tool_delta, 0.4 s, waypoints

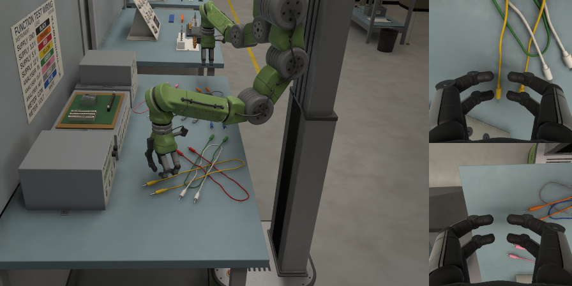R -3 687 1992, 0 100 0, 6 0 -100, 20, tips 18 -18 131, 18 18 130, -18 18 130, -18 -18 130. L -126 749 1129, 1 100 0, 60 -1 -80, 20, tips 18 18 131, 18 -18 130, -18 -18 130, -18 18 130. Base. Camera 781, 2 49 87, 100 -5 0

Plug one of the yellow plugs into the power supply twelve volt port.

R500500500500500500501t500500500i500500500m500500500r500500500 L496497538500500502500t500500500i500500500m500500500r500500500 B500500500
